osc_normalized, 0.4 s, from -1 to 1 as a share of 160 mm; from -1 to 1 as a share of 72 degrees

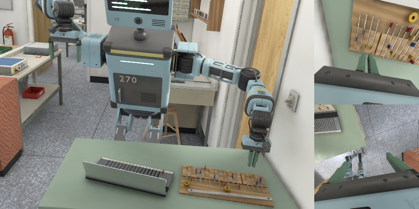R 364 -293 1171, 0 0 -100, 0 -100 0, 110. L 489 570 822, 1 0 -100, -3 -100 0, 8. Base. Camera 1640 227 1477, -93 -7 -35, -10 99 8

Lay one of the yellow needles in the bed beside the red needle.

[0.000, 0.000, 0.000, 0.000, 0.000, 0.000, -1.00, -0.009, 0.021, -0.079, 0.000, 0.000, 0.000, 0.84, 0.000, 0.000, 0.000]
